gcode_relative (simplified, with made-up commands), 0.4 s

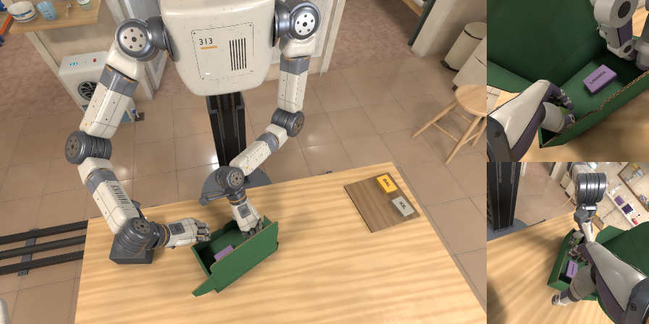R 483 -207 932, 0 0 -100, -32 95 0, 89, tips 15 -5 124, 21 99 125, 4 99 125, -12 99 122, -28 98 106. L 462 -30 840, 0 0 -100, -95 -32 0, 6, tips 17 -37 122, 20 -55 124, 4 -62 124, -12 -71 121, -28 -90 109. Base. Camera 804 -64 1762, -56 8 -82, 19 98 -4

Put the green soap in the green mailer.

T1 G91 G1 X0.0 Y0.0 Z0.0 A0.0 B0.0 C0.0 S89.3
T2 G91 G1 X2.9 Y-2.2 Z0.9 A0.0 B0.1 C-1.5 S20.6
T2 M100 (thumb) -0.9 11.9 2.4
T2 M100 (index) 1.0 -12.7 2.2
T2 M100 (middle) 0.0 -8.5 1.4
T2 M100 (ring) 0.1 -1.3 1.0
T2 M100 (little) -0.1 7.9 0.9
